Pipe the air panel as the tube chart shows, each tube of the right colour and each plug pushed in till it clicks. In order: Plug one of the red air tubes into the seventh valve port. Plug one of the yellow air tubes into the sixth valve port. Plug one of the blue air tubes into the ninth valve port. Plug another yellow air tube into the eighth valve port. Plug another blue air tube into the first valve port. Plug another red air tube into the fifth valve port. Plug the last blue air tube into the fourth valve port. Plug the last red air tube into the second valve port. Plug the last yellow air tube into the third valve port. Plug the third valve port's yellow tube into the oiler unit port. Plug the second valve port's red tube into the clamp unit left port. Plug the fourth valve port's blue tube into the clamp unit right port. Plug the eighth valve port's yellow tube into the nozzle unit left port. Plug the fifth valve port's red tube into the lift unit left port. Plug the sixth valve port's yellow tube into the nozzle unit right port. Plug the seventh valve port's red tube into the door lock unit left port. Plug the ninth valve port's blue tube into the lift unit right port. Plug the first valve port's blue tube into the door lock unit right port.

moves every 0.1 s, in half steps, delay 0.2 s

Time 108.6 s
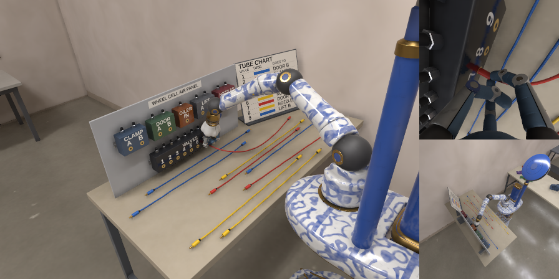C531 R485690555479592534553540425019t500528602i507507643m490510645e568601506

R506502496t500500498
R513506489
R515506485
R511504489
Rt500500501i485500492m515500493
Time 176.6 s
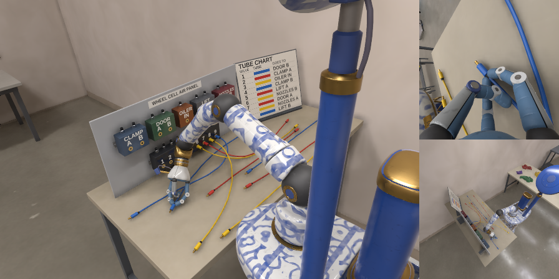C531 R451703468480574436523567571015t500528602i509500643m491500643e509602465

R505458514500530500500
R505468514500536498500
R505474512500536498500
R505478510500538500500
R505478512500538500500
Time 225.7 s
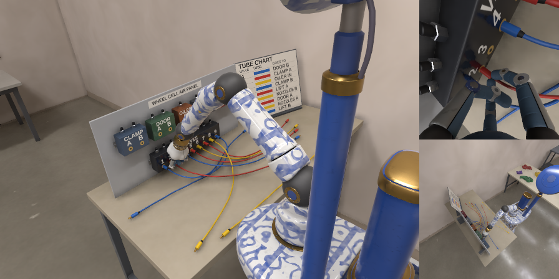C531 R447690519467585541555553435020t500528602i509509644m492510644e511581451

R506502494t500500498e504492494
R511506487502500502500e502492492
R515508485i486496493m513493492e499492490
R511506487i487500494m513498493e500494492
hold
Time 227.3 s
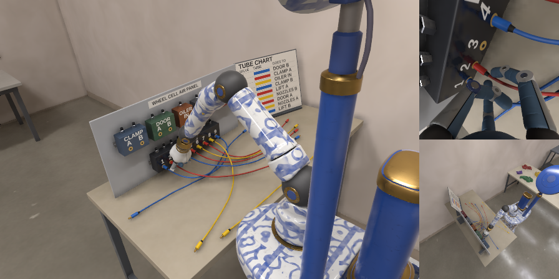C531 R449691516466584542554554436027t500528599i517506643m484507642e512579449

Rt500500502
Rt500500502i499500501
hold
hold
R510482491
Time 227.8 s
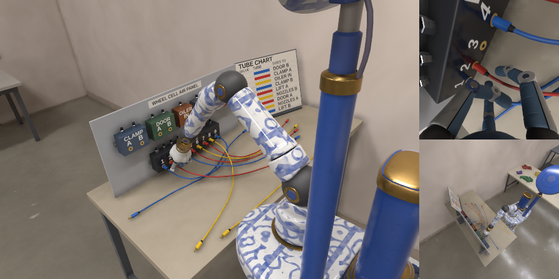C531 R449691516466584542554554436031t500528602i518510646m482509646e512579449

R519464483
R526448472
R532442466
R538446462
R538456462498500500500
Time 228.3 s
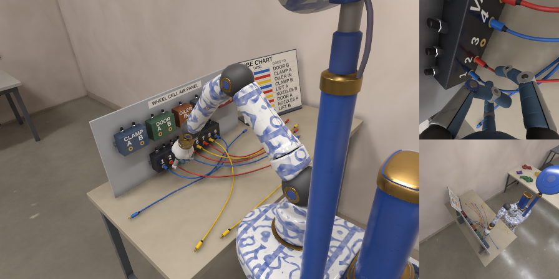C531 R455681510466584542554554436031t500528602i518510647m482510647e519571444

R528470468
R521480479
R509490489
R504498496
hold
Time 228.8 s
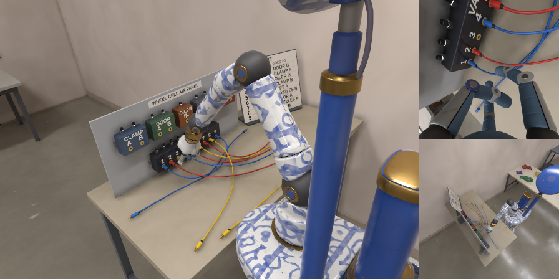C531 R461674503465584542554554435031t500528602i518510647m482510647e526564437

R500500500
hold
B497495500
B492486500
B486477500
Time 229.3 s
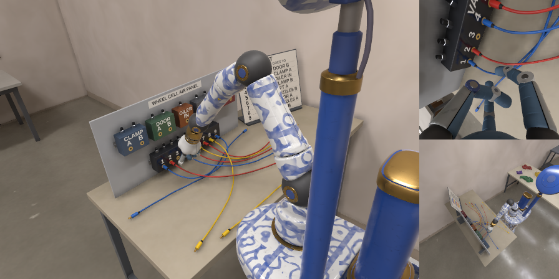C531 R462674503466584541554554435031t500528602i518510647m482510647e527564437

B482470500
B480466500
B479465500
B480467500
B484472500
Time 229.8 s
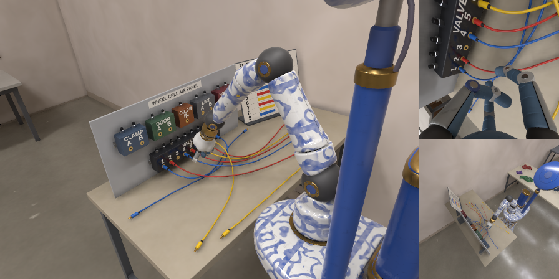C531 R480674508466584541554554435031t500528602i518510647m482510647e545564442

B489481500
B494491500
hold
hold
hold
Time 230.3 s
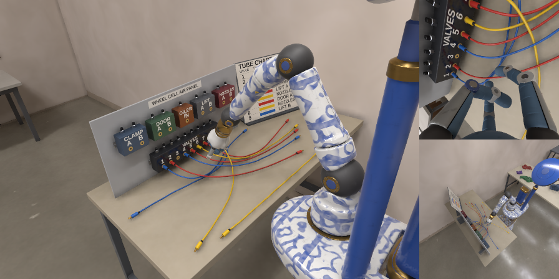C531 R490674510466584541554554435031t500528602i518510647m482510647e555564444

hold
hold
hold
hold
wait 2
R505502486500490500500
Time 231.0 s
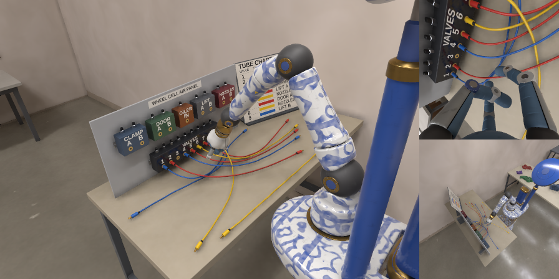C531 R490674510466584541554554435031t500528602i518510647m482510647e555564444

R512506469502480502500
R517508457502470504500
R517510447502464504500
R519510447502462504500
R519512445500460502500
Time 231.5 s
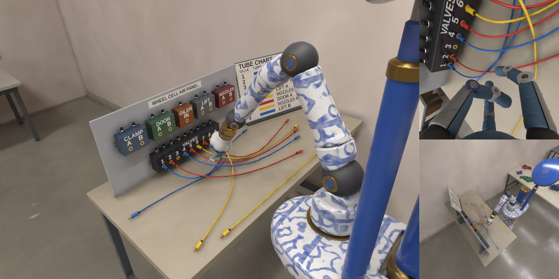C531 R492675502458583536563555445031t500528602i518510647m482510647e562561444

R521514445500460502500
R521514445500460504500
R519514443500460504500
R519514445500462504500
R519514447500462504500
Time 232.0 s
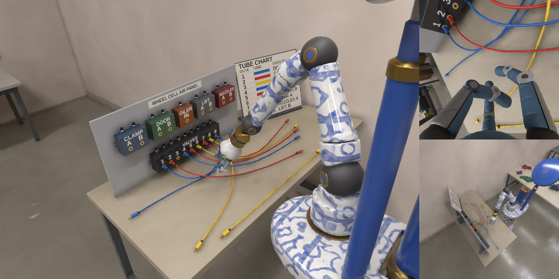C531 R497678487446582520577558472031t500528602i518510647m482511647e577562451

R519516445498460504500
R519514445498460504500
R519512447498460506500
R517512447498460506500
R519512449498460504500
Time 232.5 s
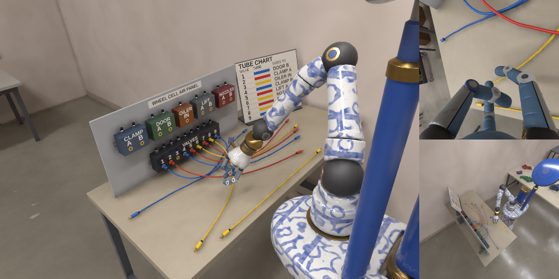C531 R502681471440580499580560500031t500528602i518510647m482511647e601576467

R519514447498462504500
R517514445498462504500
R517514445498460504500
R517514447496460504500
R517516447496462502500
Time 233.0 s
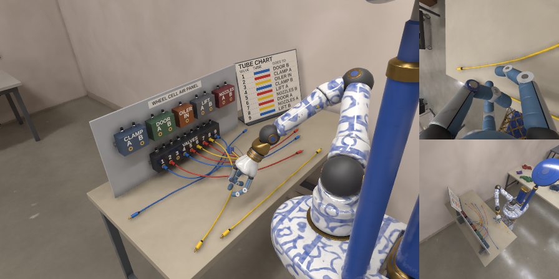C531 R507684458440577479573563525031t500528602i518510647m482511647e616597477

R515518445498462502500
R505528442498466502500
R493538442498470502500
R485540455498482500500
R482532471500494500500
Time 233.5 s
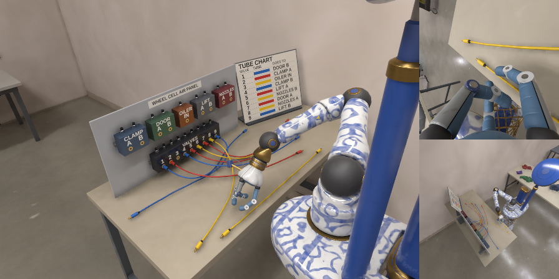C531 R511691440449575457557567548031t500528602i518510647m482511647e616618485

R489518487
R498506496500500500500
hold
hold
hold
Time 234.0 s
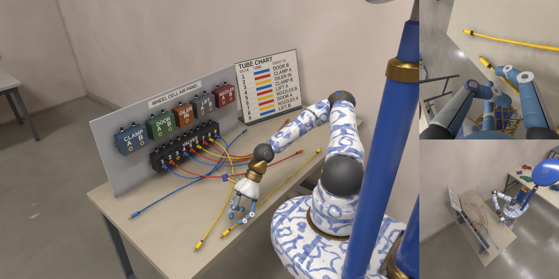C531 R508697435452574454554567551031t500528602i518510647m482511647e610619488

R490512493500498500500
R479524483500496500500
R479526481500496500500
R483520485
R487516489
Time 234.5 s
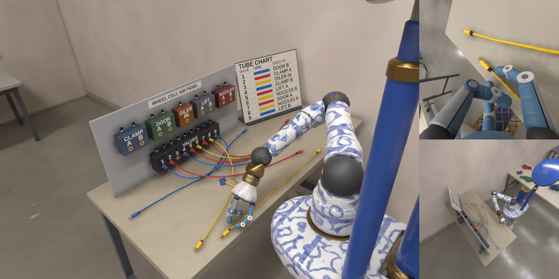C531 R505701432453574452553567552031t500528602i518510647m482511647e604620490

R489514491
R494508494
Ri501502501m499502501
Ri502505502m498504502
Ri503507502m497507502
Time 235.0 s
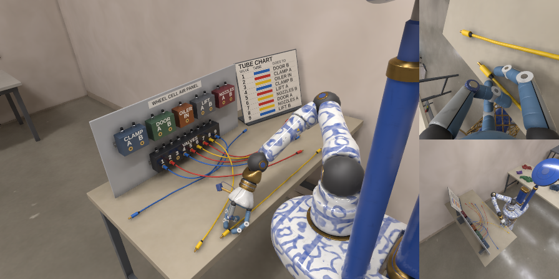C531 R503703430453574453552567553028t500528602i517508646m483508646e598620491

Ri491498501m509499501
Ri486494495m514495495
Ri487495495m512495495
Ri492496495m508496496
Ri492498497m508498497
Ri491499497m509499497
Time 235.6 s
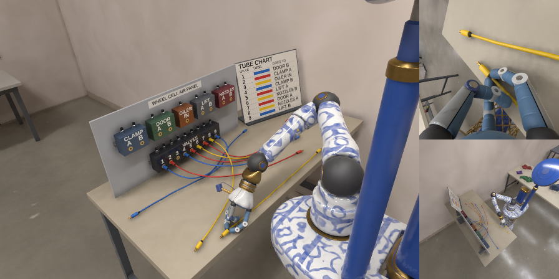C531 R503704430453574453552567553017t500528602i510504644m490505644e598620491

Rt500500498i490498496m509498497
hold
hold
hold
Ri484493490m516492490
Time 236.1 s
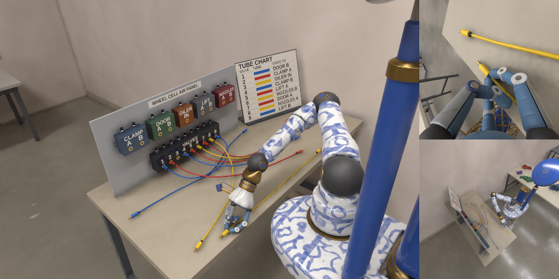C531 R503704430453574453552567553017t500528600i510504645m491504645e598620491

Rt500500501
Rm515494490
Rt500500502i485498492m514498492
Ri485500492
hold
hold
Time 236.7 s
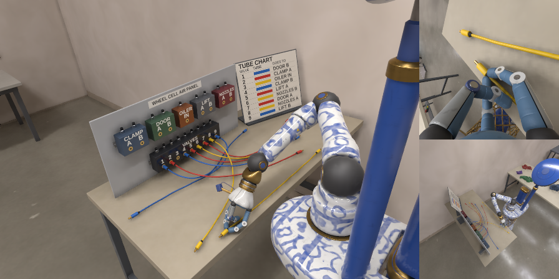C531 R503704430453574453552567553015t500528602i509499644m491500644e598620491

hold
hold
R504474504
R505448512500504500500
R496444526502516500500
R484454541500528498500
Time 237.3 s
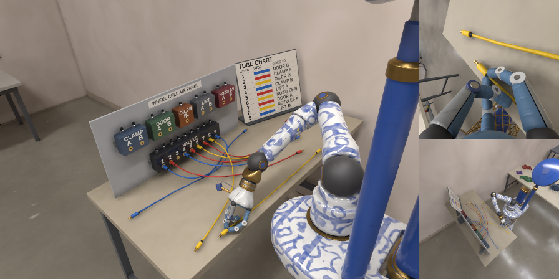C531 R503702430453574453553567553015t500528602i509500644m491500644e599619490

R479464549500534498500
R477470553500536500500
R477472551500538500500e486426471
R477474551502538500500e474416463
R475476554502538500500e463414458
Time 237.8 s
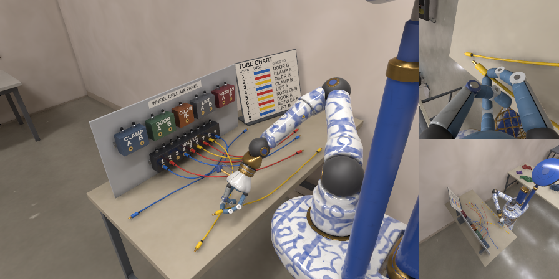C531 R498689443443575468566566536015t500528603i509500644m491500644e602599483

R475476554500538498500e474442469
R475478556500538498500e496486492
R476478562502538500500e509518510
R474482564502538500500
R474486564500538500500
